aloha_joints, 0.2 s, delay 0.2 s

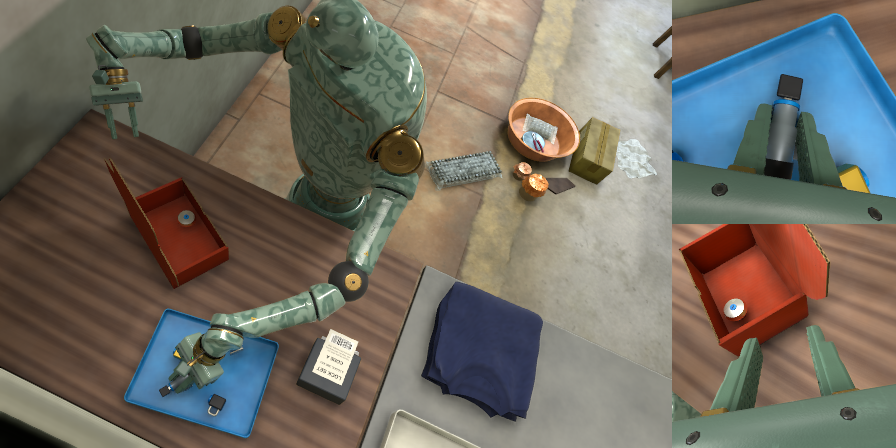R joints 59 43 -23 92 124 -104 -7, 580 -230 202, 25 71 -66, 94 -34 -1, 39. L joints 74 34 -64 55 66 -56 37, 750 343 25, 63 1 -77, 0 -100 -1, 22. Torso joints 260. Base. Camera 746 609 1226, -41 -30 -86, -80 58 18
[1.283, 0.600, -1.112, 0.959, 1.157, -0.975, 0.654, 0.20, 1.037, 0.755, -0.403, 1.609, 2.163, -1.813, -0.119, 0.36, 0.260, 0.000, 0.000, 0.000]

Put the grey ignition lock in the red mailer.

[1.319, 0.667, -1.104, 1.117, 1.189, -1.108, 0.762, 0.00, 1.035, 0.755, -0.403, 1.609, 2.162, -1.812, -0.120, 0.36, 0.261, 0.000, 0.000, 0.000]
